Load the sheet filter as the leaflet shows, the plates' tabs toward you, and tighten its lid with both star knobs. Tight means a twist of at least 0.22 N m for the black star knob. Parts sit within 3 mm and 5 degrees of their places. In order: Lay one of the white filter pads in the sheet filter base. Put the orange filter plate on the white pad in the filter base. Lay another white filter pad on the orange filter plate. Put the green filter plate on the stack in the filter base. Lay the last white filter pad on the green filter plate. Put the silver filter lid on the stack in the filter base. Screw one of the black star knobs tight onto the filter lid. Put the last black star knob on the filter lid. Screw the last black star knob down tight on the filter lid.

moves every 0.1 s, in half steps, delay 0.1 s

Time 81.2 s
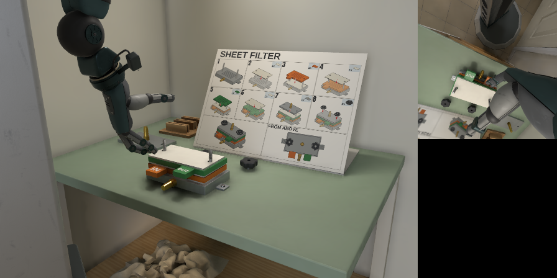C518 R474553436569541560461591484096t515488623i523602626m507606626e457418423

B446498548
R501500497 B441497553
R498500501500498500500 B442497555
B448498548
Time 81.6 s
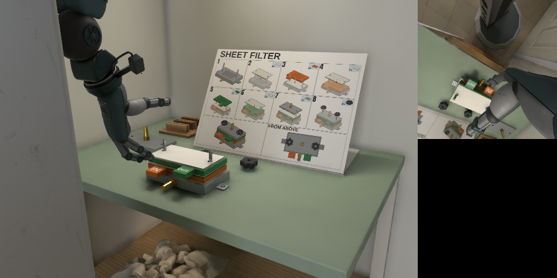C518 R473552424560540569463591479096t515488623i523602626m507606626e458418410

B458499538
B472499526
hold
R498502504
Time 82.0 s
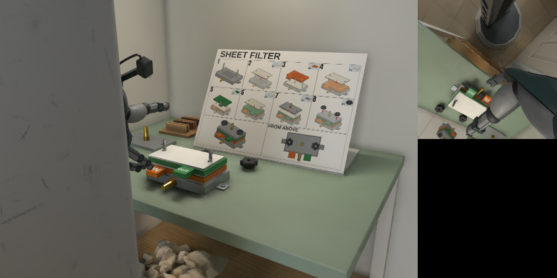C518 R474552414552540576466591475096t515488623i523602625m507606626e460418399

hold
hold
hold
hold
